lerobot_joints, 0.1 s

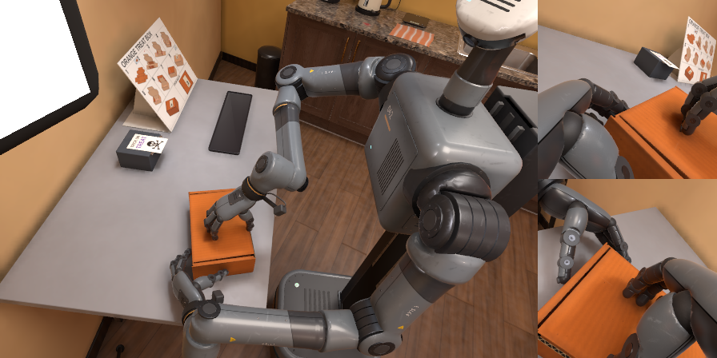R joints 59 37 -85 120 27 -77 85, 446 64 101, -7 -2 -100, 94 32 -7, 76, tips 19 2 124, 28 94 125, 6 96 124, -17 93 121. L joints 4 13 7 93 80 -77 -2, 507 147 50, -28 -86 -43, -95 30 0, 96, tips 17 13 122, 28 -97 126, 6 -107 124, -18 -107 121. Torso joints 714. Base. Camera 400 525 804, -4 -69 -73, -99 -7 12
{"right_j1.pos": 59.4, "right_j2.pos": 36.7, "right_j3.pos": -85.3, "right_j4.pos": 120.0, "right_j5.pos": 26.7, "right_j6.pos": -76.7, "right_j7.pos": 84.6, "right_grip.pos": 79, "right_thumb_x.pos": 18.6, "right_thumb_y.pos": 2.0, "right_thumb_z.pos": 124.1, "right_index_x.pos": 27.9, "right_index_y.pos": 93.8, "right_index_z.pos": 124.6, "right_middle_x.pos": 5.6, "right_middle_y.pos": 95.7, "right_middle_z.pos": 124.0, "right_ring_x.pos": -16.7, "right_ring_y.pos": 92.7, "right_ring_z.pos": 121.3, "left_j1.pos": 3.5, "left_j2.pos": 13.3, "left_j3.pos": 6.7, "left_j4.pos": 92.7, "left_j5.pos": 80.2, "left_j6.pos": -76.7, "left_j7.pos": -2.4, "left_grip.pos": 100, "left_thumb_x.pos": 16.6, "left_thumb_y.pos": 12.9, "left_thumb_z.pos": 121.6, "left_index_x.pos": 28.1, "left_index_y.pos": -96.6, "left_index_z.pos": 125.9, "left_middle_x.pos": 5.6, "left_middle_y.pos": -106.8, "left_middle_z.pos": 124.4, "left_ring_x.pos": -17.9, "left_ring_y.pos": -106.6, "left_ring_z.pos": 121.4, "t1.pos": 713.5, "forward.pos": 0.0, "left.pos": 0.0, "turn_left.pos": 0.0}

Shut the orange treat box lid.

{"right_j1.pos": 59.8, "right_j2.pos": 36.2, "right_j3.pos": -84.6, "right_j4.pos": 118.9, "right_j5.pos": 30.1, "right_j6.pos": -76.3, "right_j7.pos": 82.9, "right_grip.pos": 65, "right_thumb_x.pos": 17.7, "right_thumb_y.pos": 12.1, "right_thumb_z.pos": 125.1, "right_index_x.pos": 26.9, "right_index_y.pos": 85.8, "right_index_z.pos": 125.6, "right_middle_x.pos": 5.6, "right_middle_y.pos": 91.7, "right_middle_z.pos": 125.0, "right_ring_x.pos": -16.7, "right_ring_y.pos": 93.7, "right_ring_z.pos": 121.3, "left_j1.pos": 3.4, "left_j2.pos": 13.4, "left_j3.pos": 6.5, "left_j4.pos": 92.9, "left_j5.pos": 80.3, "left_j6.pos": -77.0, "left_j7.pos": -2.5, "left_grip.pos": 99, "left_thumb_x.pos": 16.7, "left_thumb_y.pos": 13.0, "left_thumb_z.pos": 121.6, "left_index_x.pos": 27.6, "left_index_y.pos": -91.0, "left_index_z.pos": 126.9, "left_middle_x.pos": 5.6, "left_middle_y.pos": -107.0, "left_middle_z.pos": 124.4, "left_ring_x.pos": -18.3, "left_ring_y.pos": -106.4, "left_ring_z.pos": 121.4, "t1.pos": 713.2, "forward.pos": 0.1, "left.pos": 0.0, "turn_left.pos": 0.0}
